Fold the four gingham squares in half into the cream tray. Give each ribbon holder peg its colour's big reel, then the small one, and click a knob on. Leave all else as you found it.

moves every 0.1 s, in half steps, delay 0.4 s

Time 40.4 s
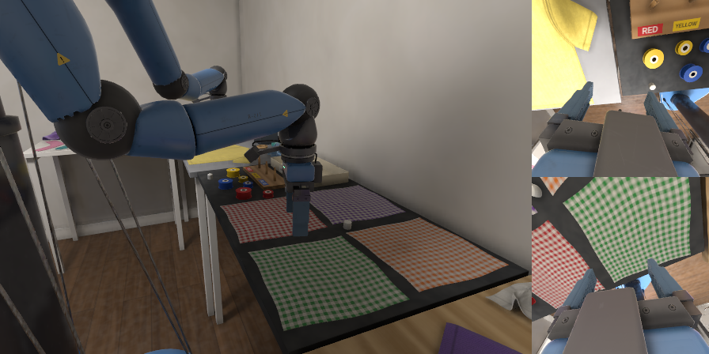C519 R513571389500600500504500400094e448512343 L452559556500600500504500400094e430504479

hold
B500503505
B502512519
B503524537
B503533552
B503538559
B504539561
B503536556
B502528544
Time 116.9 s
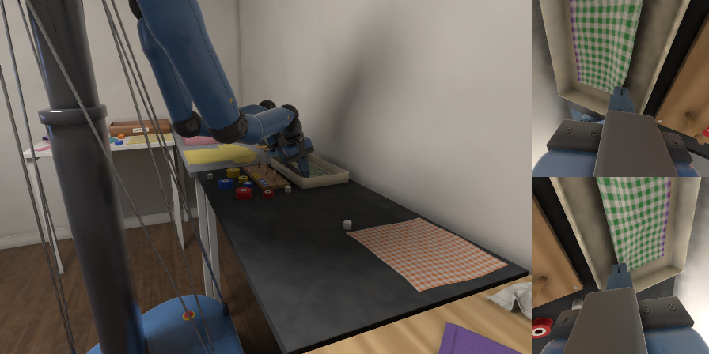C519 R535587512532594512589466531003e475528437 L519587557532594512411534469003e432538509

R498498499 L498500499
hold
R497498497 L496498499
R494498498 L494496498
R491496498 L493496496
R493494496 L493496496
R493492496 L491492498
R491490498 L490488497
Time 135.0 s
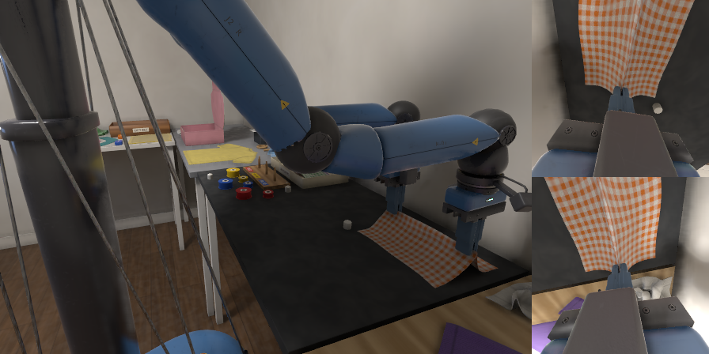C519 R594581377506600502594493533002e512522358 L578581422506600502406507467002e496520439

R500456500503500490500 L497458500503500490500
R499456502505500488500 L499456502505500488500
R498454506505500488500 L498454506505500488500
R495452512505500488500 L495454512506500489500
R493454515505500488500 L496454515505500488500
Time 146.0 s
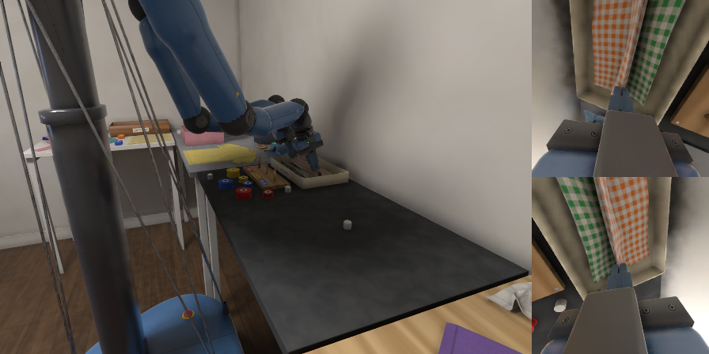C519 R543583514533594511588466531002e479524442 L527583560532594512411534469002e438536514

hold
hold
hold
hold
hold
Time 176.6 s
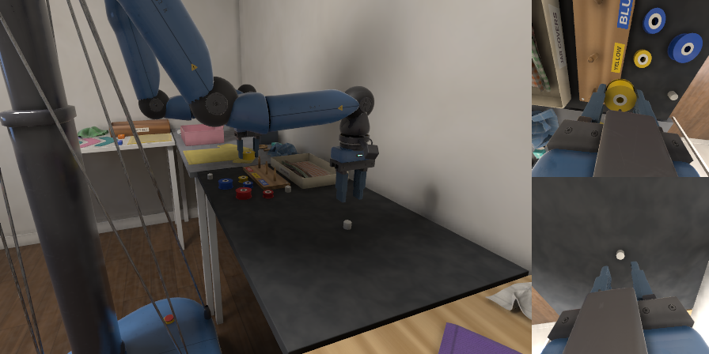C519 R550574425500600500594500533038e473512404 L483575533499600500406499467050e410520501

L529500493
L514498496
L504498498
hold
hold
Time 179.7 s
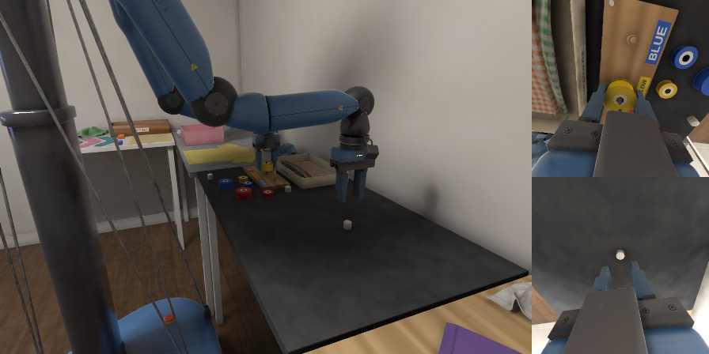C519 R550574425500600500594500533038e473512404 L499586528499600500406500467050e423517504

L500508500
hold
L500502500
hold
hold
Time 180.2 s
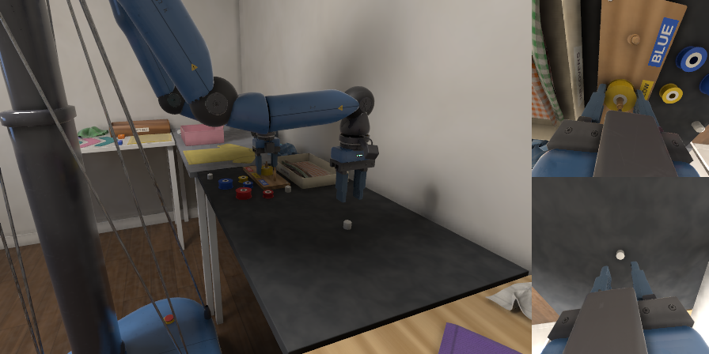C519 R550574425500600500594500533038e473512404 L499590528500600500406500467050e424517504

L500502500500500500517
hold
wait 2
L500498500
hold
hold
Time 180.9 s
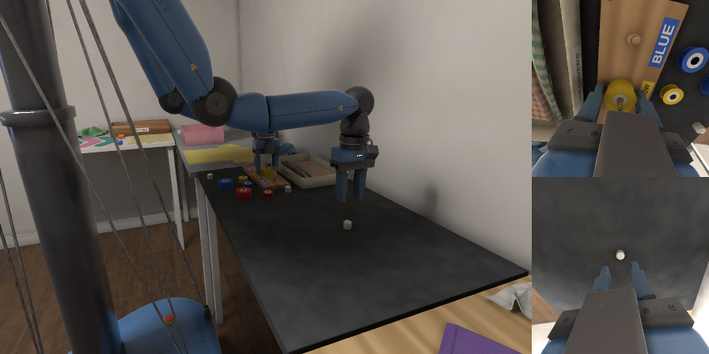C519 R550574425500600500594500533038e473512404 L498590528500600500406500467066e424517504

hold
L500488500
L500476500
L498466499
L498458499
L500456500
L497458500
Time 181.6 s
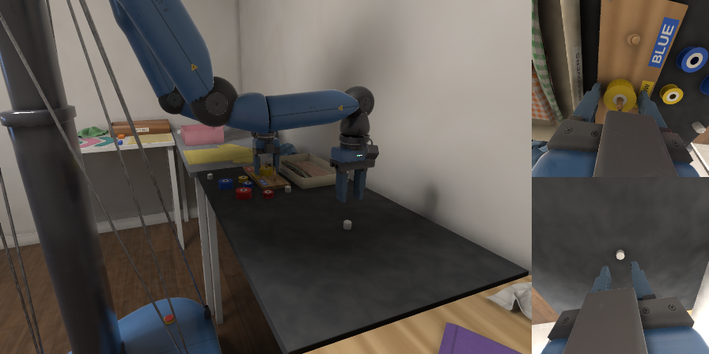C519 R550574425500600500594500533038e473512404 L499589528500600500406500467067e424517504

L484462494
L469468485500500500495
L452480476
L440494472500500500495
L438504472500500500495
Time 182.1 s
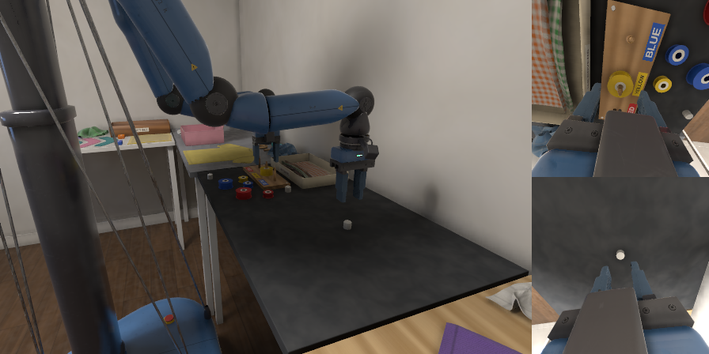C519 R550574425500600500594500533038e473512404 L498578528500600500406500467067e422518503

L442512473
L457520480499500502495
L470528486
L482534490500500500495
L489538494
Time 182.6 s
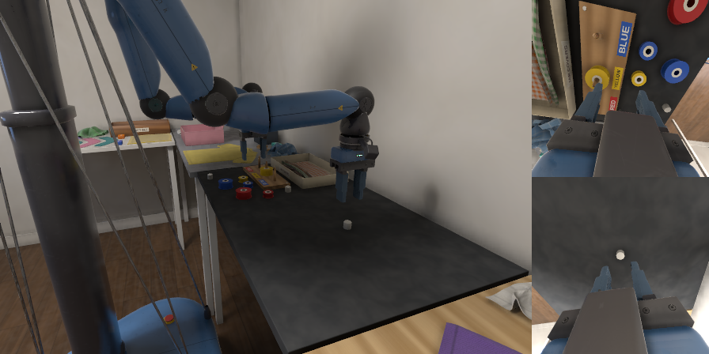C519 R550574425500600500594500533038e473512404 L485574522500600500406500467062e408521499

L493534496500500500495
L496526499
L498514499
L500504500
hold
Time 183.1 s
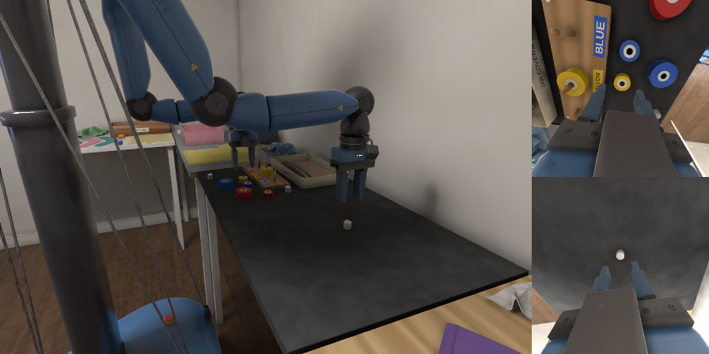C519 R550574425500600500594500533038e473512404 L477582518500600500406500467052e400521496

hold
L500502500
L500506500
L500512500
L500516500
L500516500
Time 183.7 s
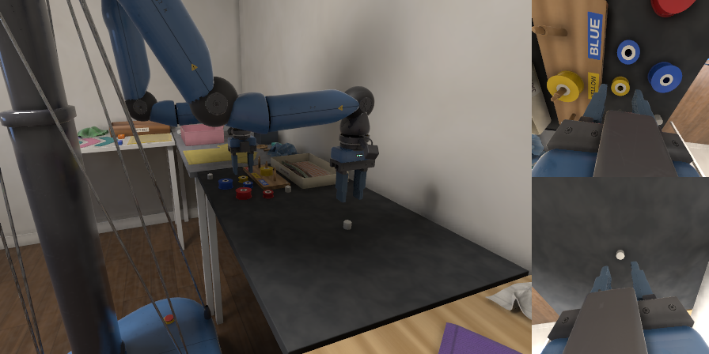C519 R550574425500600500594500533038e473512404 L477586518500600500406500467047e400521496

L500516500
L500518500
L498518499
L500512500
L500508500
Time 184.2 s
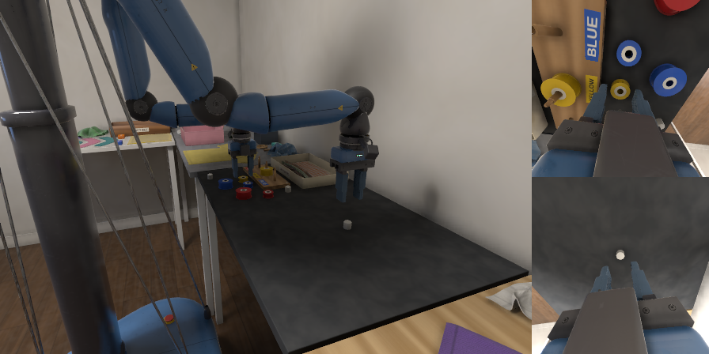C519 R550574425500600500594500533038e473512404 L477590518500600500406500467047e400521496

hold
hold
hold
L500500500500500500495
hold
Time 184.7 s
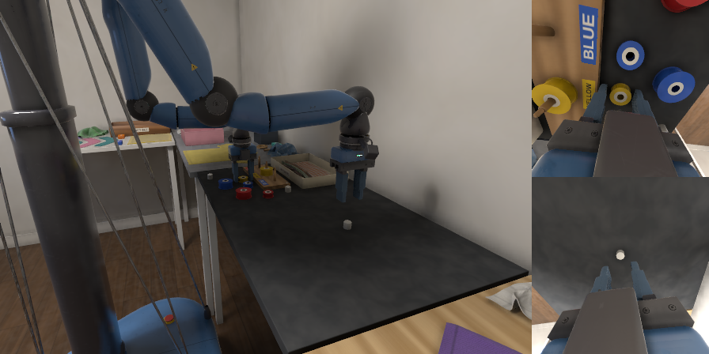C519 R550574425500600500594500533038e473512404 L477594518500600500406500467047e401521496

L500500500500500500495
hold
L500498500500500500495
hold
L498500499500500500495
hold
L500500500500500500495
hold
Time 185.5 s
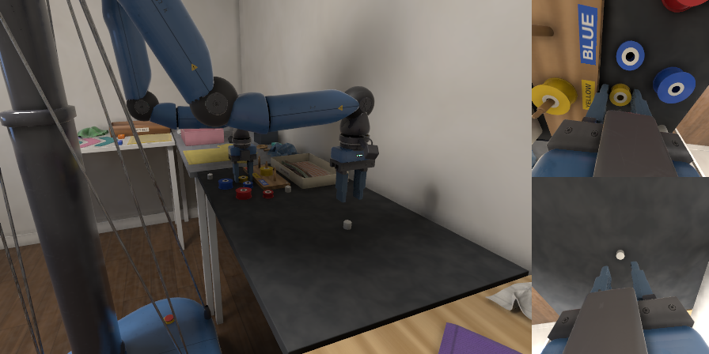C519 R550574425500600500594500533038e473512404 L477594518500600500406500467042e401521496

L500500500500500500495
hold
L500498500500500500495
hold
L500500500500500500504
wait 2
L500492500
L500486500
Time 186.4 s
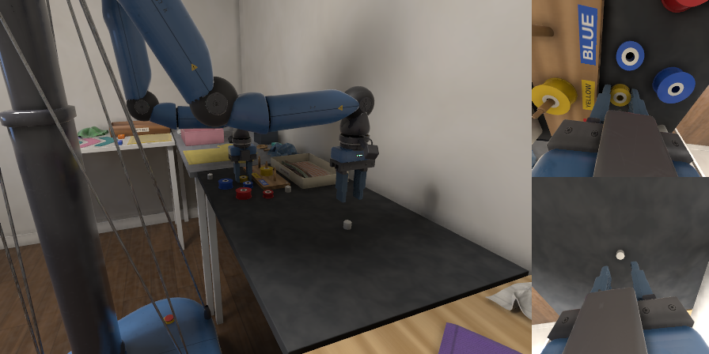C519 R550574425500600500594500533038e473512404 L477594518500600500406500467034e401521496

L499478502
L500472500
L504464501
L507458504
L516452508
L528448513
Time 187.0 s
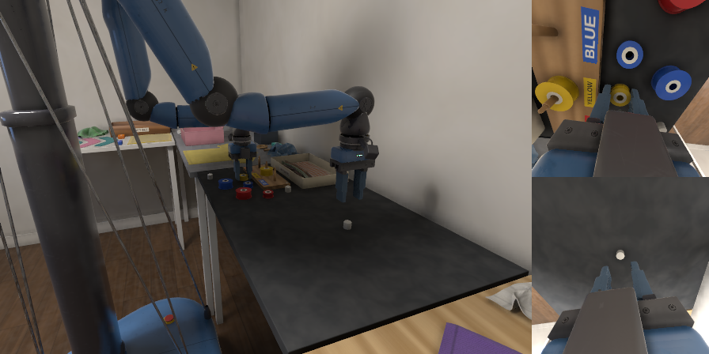C519 R550574425500600500594500533038e473512404 L477591518500600500406500467034e401521496

L536458516
L537476518
L542490519
L545496521
L545498521
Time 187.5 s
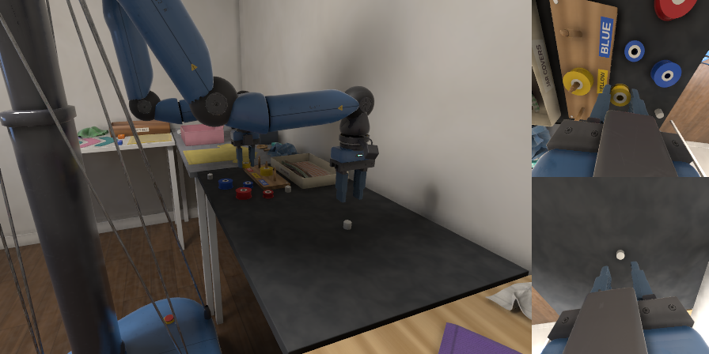C519 R550574425500600500594500533038e473512404 L481579520500600500406500467034e404521497

L543500520
L539500516
L528498513
L515498507
hold
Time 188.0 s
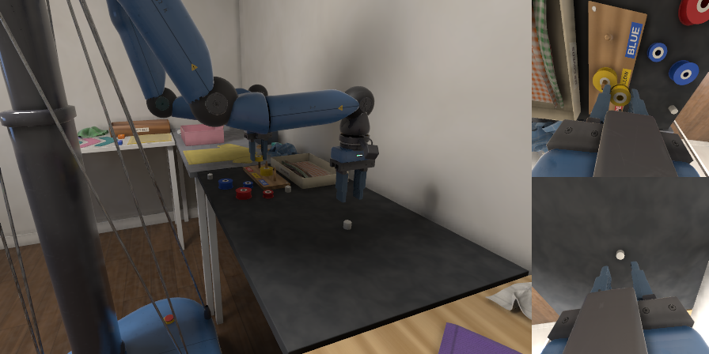C519 R550574425500600500594500533038e473512404 L492575525499600500406499467034e416519501

hold
hold
hold
L500502500
hold
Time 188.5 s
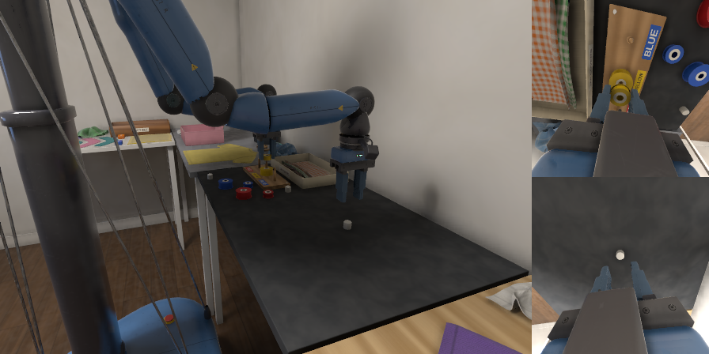C519 R550574425500600500594500533038e473512404 L499575528500600500406500467034e423517503

L497504500
L497506500
L497508500
L500508500
L500508500
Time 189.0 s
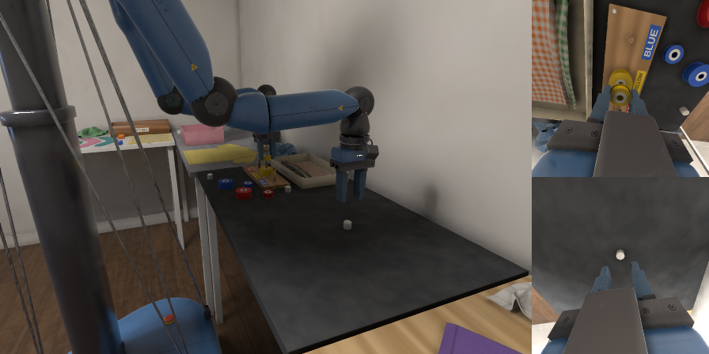C519 R550574425500600500594500533038e473512404 L499576528500600500406500467034e423517503

L500510500
L500512500
L498512499
L498510499
L500510500
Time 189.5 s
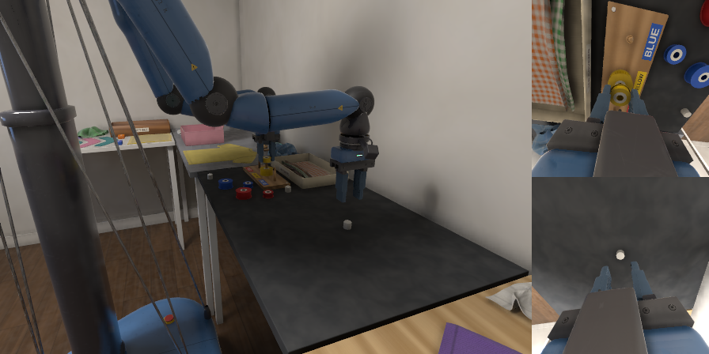C519 R550574425500600500594500533038e473512404 L499578528500600500406500467034e423518503

L500508500
L500506500
hold
hold
hold
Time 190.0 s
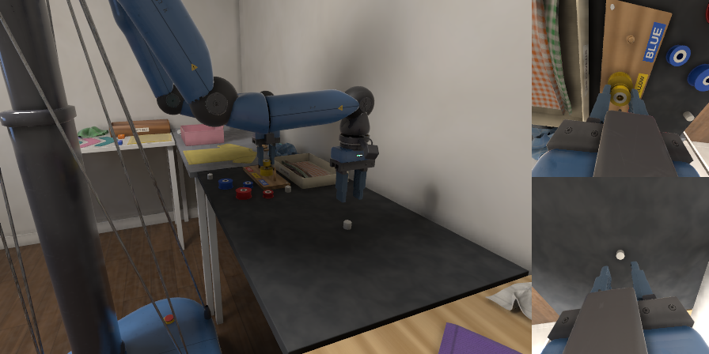C519 R550574425500600500594500533038e473512404 L499581528500600500406500467034e423518503

L500502500
L500504500
L500506500
L500508500
L500508500
hold
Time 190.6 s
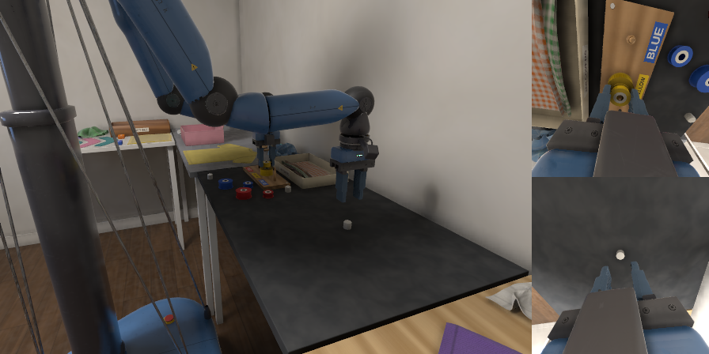C519 R550574425500600500594500533038e473512404 L499582528500600500406500467034e423517503

L500502500
hold
hold
L497500500500500500516
hold
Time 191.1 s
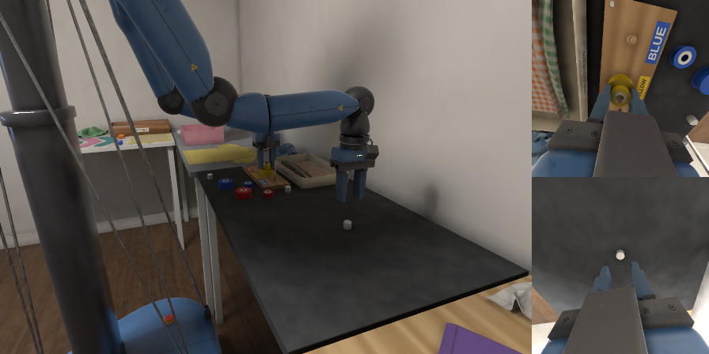C519 R550574425500600500594500533038e473512404 L499584528500600500406500467034e423517504

L500500500
hold
hold
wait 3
L498488499
L498476499
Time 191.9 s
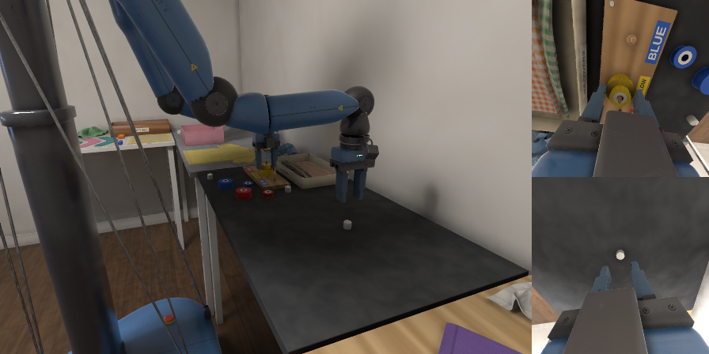C519 R550574425500600500594500533038e473512404 L499584528500600500406500467050e423517503

L500468500
L494462501
L477464499
L457470499500500500497
L443482500
L432494498500500500496
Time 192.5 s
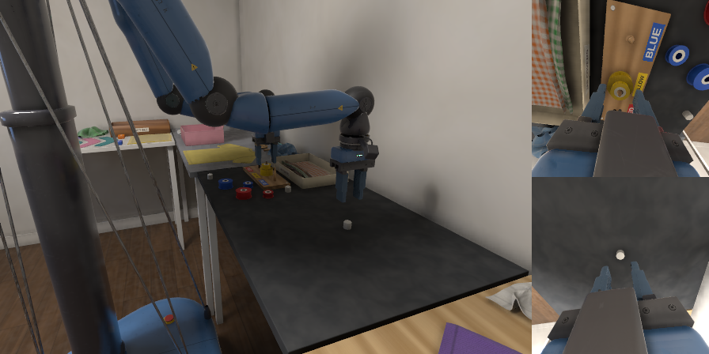C519 R550574425500600500594500533038e473512404 L498579528500600500406500467050e422518503

L422500498
L413502499
L408502499
L406502498500500500495
L412502497
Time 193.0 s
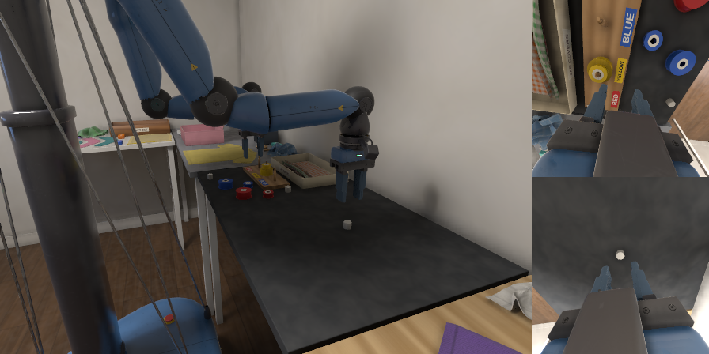C519 R550574425500600500594500533038e473512404 L484573528500600500406500467046e411520500

L419504498
L432504498
L444506498
L457514499
L469524500499500502497
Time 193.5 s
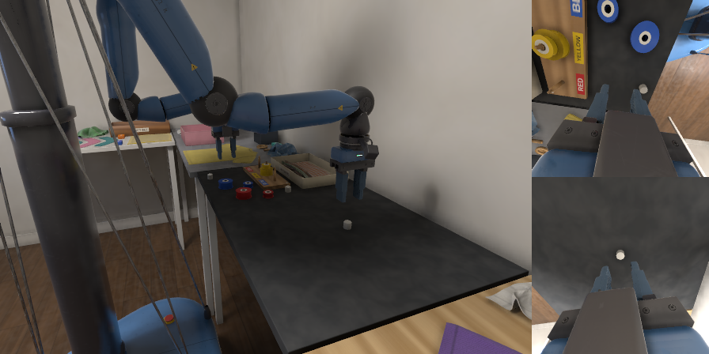C519 R550574425500600500594500533038e473512404 L459574527501600500406501467041e389521491

L477534499499500502497
L483540499
L490536500
L494526501
L497514500
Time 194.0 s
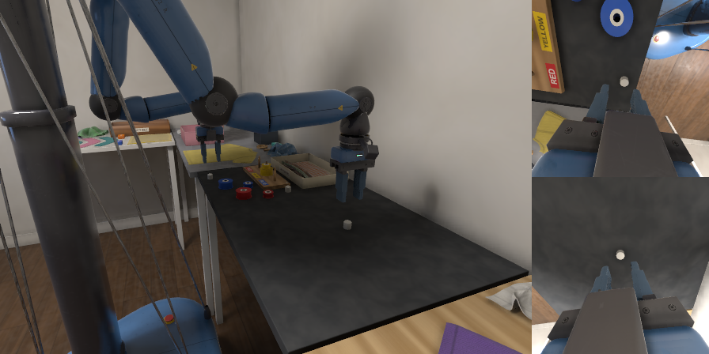C519 R550574425500600500594500533038e473512404 L446578527500600499406500467041e379519483

hold
hold
hold
hold
hold
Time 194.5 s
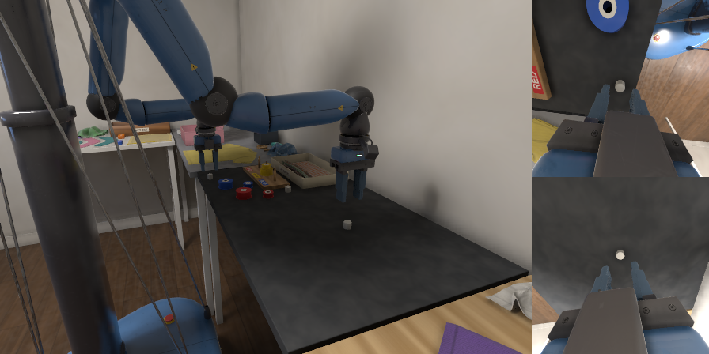C519 R550574425500600500594500533038e473512404 L444586527500600499406500467038e378518482

L500502500
L500506500
L500512500
L502516501
L502516501
L500516500
L500518500
L500516500
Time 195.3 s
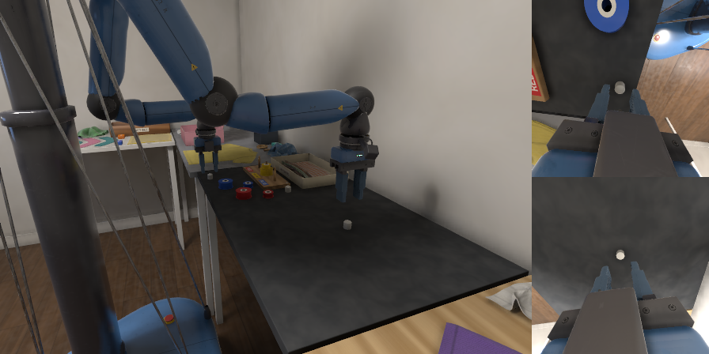C519 R550574425500600500594500533038e473512404 L444588527500600499406500467038e378519482

L500512500
L500508500
L498504499
hold
hold
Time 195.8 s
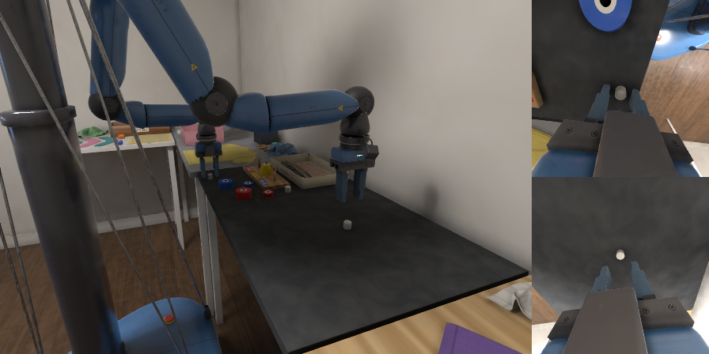C519 R550574425500600500594500533038e473512404 L444592527500600499406500467038e379519483

hold
L500500500500500500462
hold
hold
hold
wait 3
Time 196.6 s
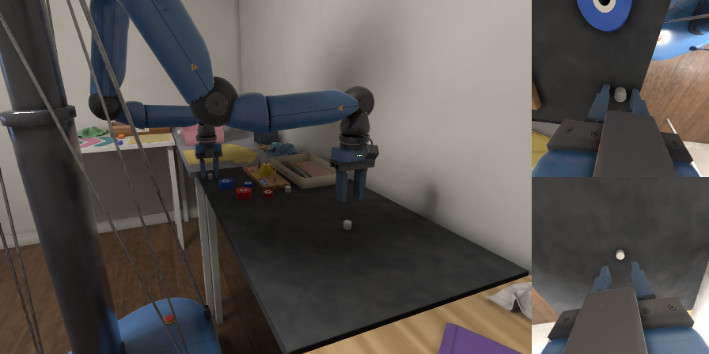C519 R550574425500600500594500533038e473512404 L444593527500600499406500467038e379519483

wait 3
L500492500
L500484500
L500478500
L503470500
L506464499
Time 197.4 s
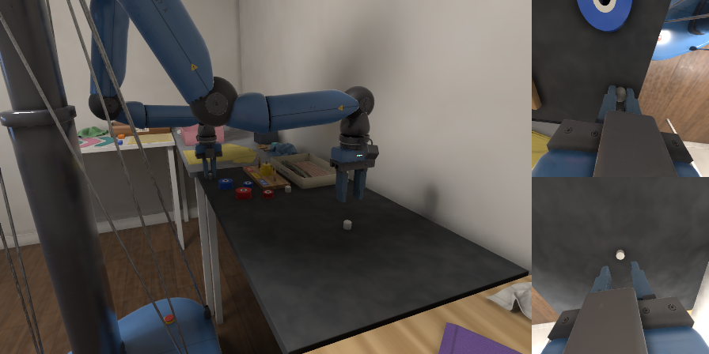C519 R550574425500600500594500533038e473512404 L444593527500600499406500467018e379519483

L510460500
L523456501
L536452501
L546458501
L550468502500500500500
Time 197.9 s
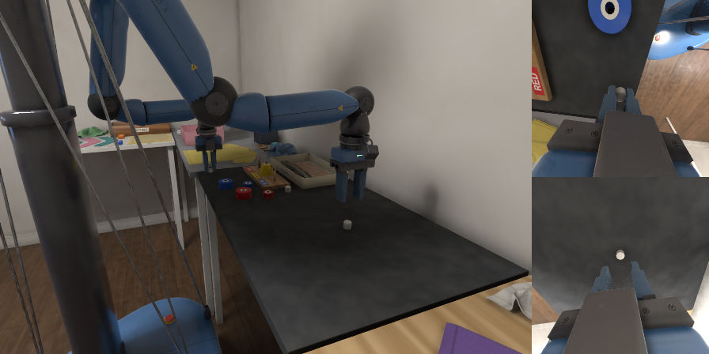C519 R550574425500600500594500533038e473512404 L445585527500600500406500467018e379519483

L551482501
L551494501
L551498501
L553500502
L556500502
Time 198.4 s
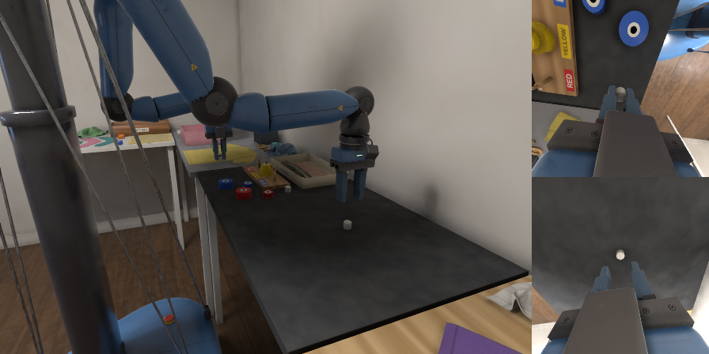C519 R550574425500600500594500533038e473512404 L456574527500600500406500467018e385520488

L557500500
L558500501
L561500501
L564500501
L566500502
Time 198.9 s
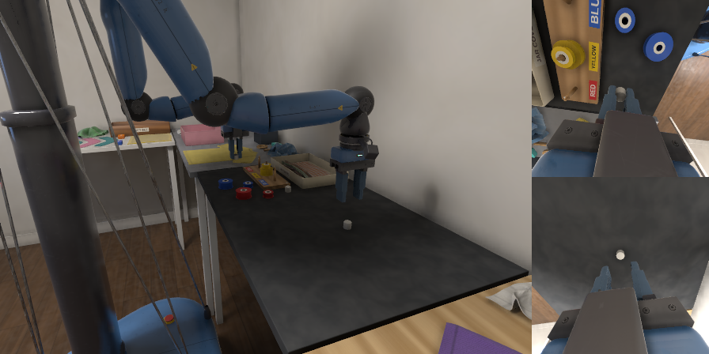C519 R550574425500600500594500533038e473512404 L471574527500600500406500467018e397521495

L563502502
L558502501
L548500501
L534500499
L518500500
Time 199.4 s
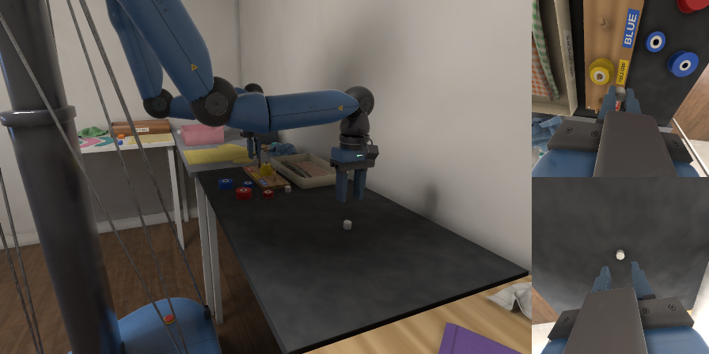C519 R550574425500600500594500533038e473512404 L489575528500600500406500467018e412520501

hold
hold
hold
L497500500
L497502500
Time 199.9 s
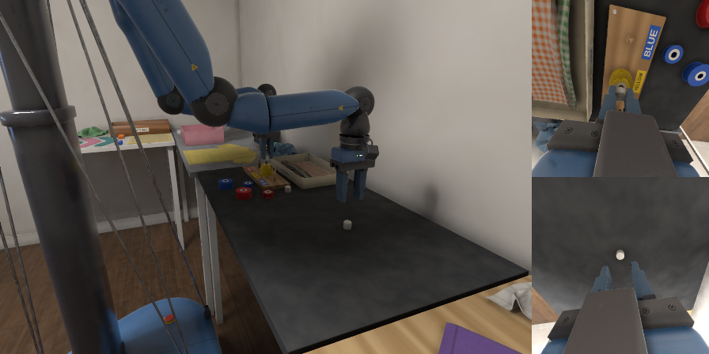C519 R550574425500600500594500533038e473512404 L499575528500600500406500467018e423517503

L499504502
L499506502
L497506500
L498506499
L500506500
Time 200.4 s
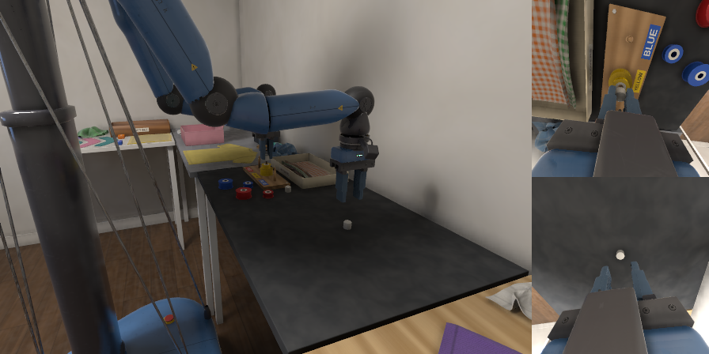C519 R550574425500600500594500533038e473512404 L499575528500600500406500467018e422518503

L500506500
L500506500
L500506500
L500504500
L500502500
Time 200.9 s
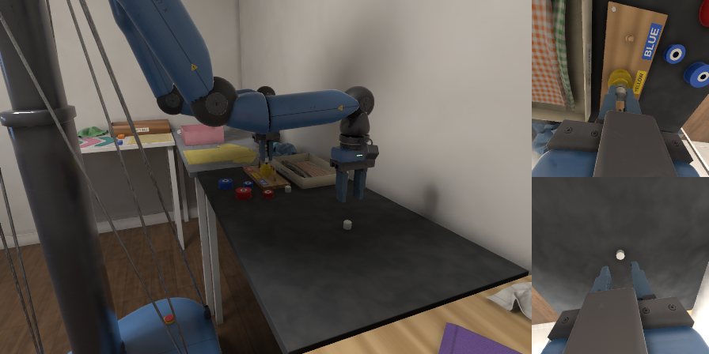C519 R550574425500600500594500533038e473512404 L498577528500600500406500467018e422518503

hold
hold
L498502499
hold
L500504500
L500504500
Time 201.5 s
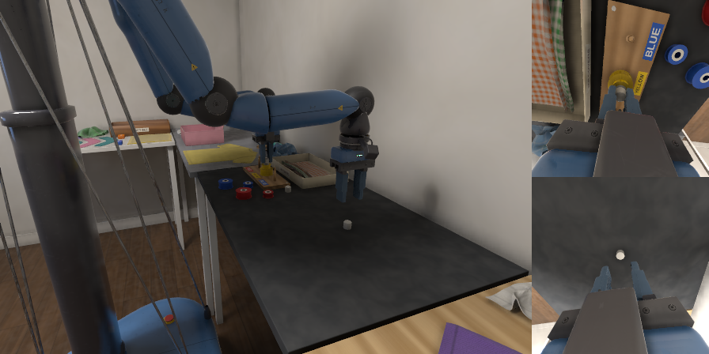C519 R550574425500600500594500533038e473512404 L499579528500600500406500467018e422518503

L500506500
L500510500
hold
L497512500
hold
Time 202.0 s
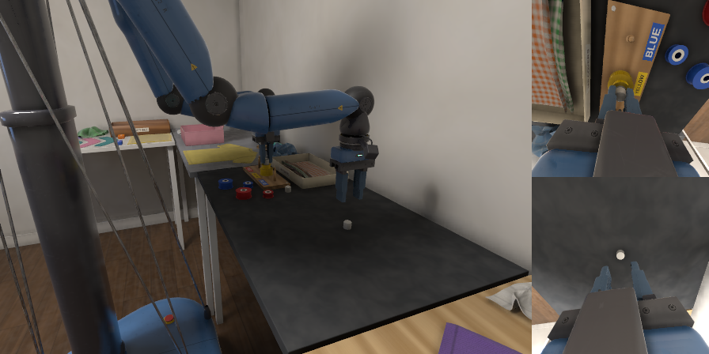C519 R550574425500600500594500533038e473512404 L499579528500600500406500467018e423518503

hold
hold
L497514500
hold
L497516500
L497518500
hold
L497520500
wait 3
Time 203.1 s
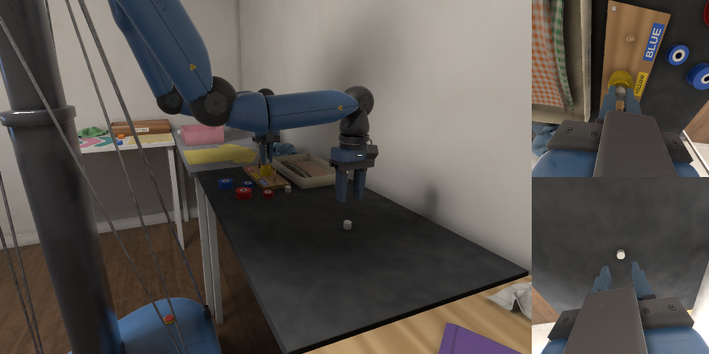C519 R550574425500600500594499533038e473512404 L499579528501600500406501467018e423517504

L498520499
L497522500
L497524500
L497526500
hold
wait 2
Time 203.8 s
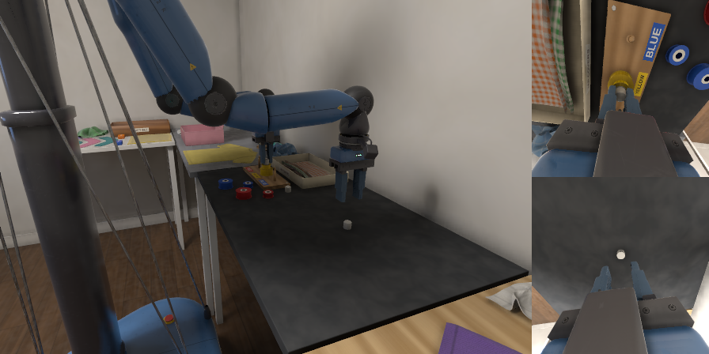C519 R550574425500600500594499533038e473512404 L499579528501600500406501467018e423517504

L497520500
L498518499
L498514499
L497510500
L497506500
L498502499
L500500500
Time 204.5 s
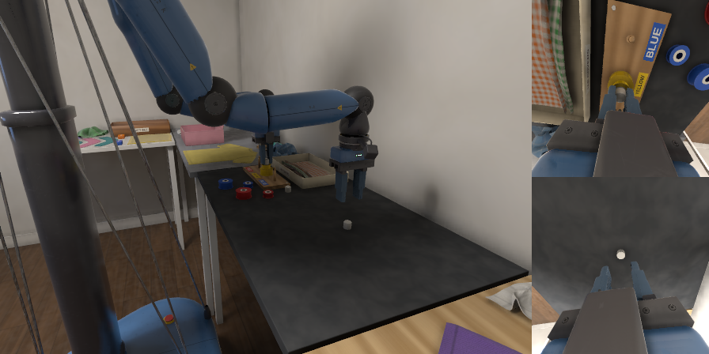C519 R550574425500600500594499533038e473512404 L499580528501600500406501467018e423518504

L500498500
L500496500
hold
hold
L498494499
